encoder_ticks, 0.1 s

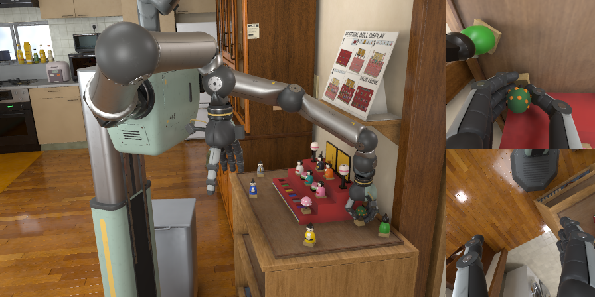R joints 121 48 -95 145 -83 27 97, 337 -187 369, 0 0 -100, 0 100 0, 126, tips 0 -75 145, 23 74 147, 0 74 147, -23 74 147. L joints 78 17 -117 38 -67 4 137, 655 335 50, 0 23 -97, -94 -35 -8, 14, tips 0 16 145, 23 -12 146, 0 -15 147, -23 -13 146. Torso joints 783. Base. Camera 675 -1021 727, -35 88 -30, 93 36 -4
3425,2593,969,3694,1099,2353,3157,126,0,-75,145,23,74,147,0,74,147,-23,74,147,2938,2245,716,2478,1282,2097,3606,14,0,16,145,23,-12,146,0,-15,147,-23,-13,146,783,0,0,2048

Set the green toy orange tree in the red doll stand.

3425,2593,969,3694,1099,2353,3157,126,0,-75,145,23,74,147,0,74,147,-23,74,147,2939,2247,717,2482,1281,2096,3607,0,0,13,143,23,-13,146,0,-9,145,-23,-12,146,783,0,0,2048
